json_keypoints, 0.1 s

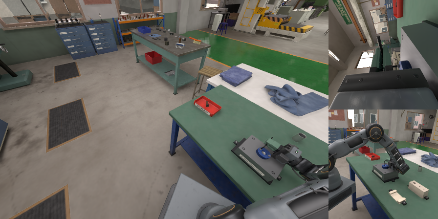R 519 -170 127, 46 89 1, -1 1 -100, 4. Base. Camera 10 204 684, 60 32 -73, 47 -88 0
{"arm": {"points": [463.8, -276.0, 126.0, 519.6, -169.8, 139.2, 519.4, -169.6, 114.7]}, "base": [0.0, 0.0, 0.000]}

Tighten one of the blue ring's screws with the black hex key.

{"arm": {"points": [450.1, -273.9, 123.1, 516.6, -174.0, 133.4, 516.6, -173.9, 113.4]}, "base": [0.0, 0.0, 0.001]}
